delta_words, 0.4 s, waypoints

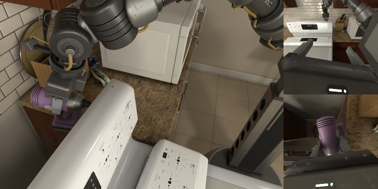R -193 375 364, -35 93 11, 8 -9 99, 51. L 653 259 192, -94 18 29, 32 23 92, 110. Camera 621, 2 69 72, 100 -3 0

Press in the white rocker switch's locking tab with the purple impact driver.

R right 4 up 5 away 5 tipaway 1 close 10 L right 2 tipaway 0
